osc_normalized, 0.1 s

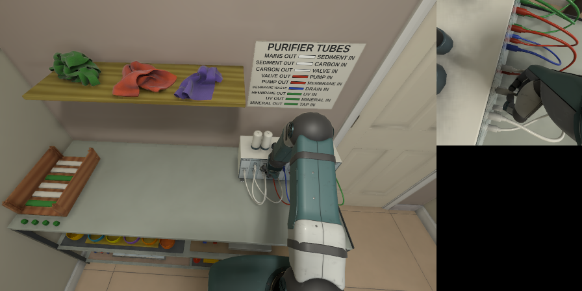R 622 -39 923, 48 51 -72, -21 -72 -65, 0, tips 15 39 103, 19 52 108, 7 45 63. Base. Head 2 48. Camera 15 178 1794, 67 2 -74, 4 -100 0

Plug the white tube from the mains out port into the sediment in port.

[0.004, 0.002, 0.001, 0.010, 0.014, -0.028, 1.00, 0.000, 0.000, 0.000, 0.000, 0.000, 0.000, 0.000, 0.000, 0.000, 0.000, 0.000, 0.000, 0.000, 0.000]
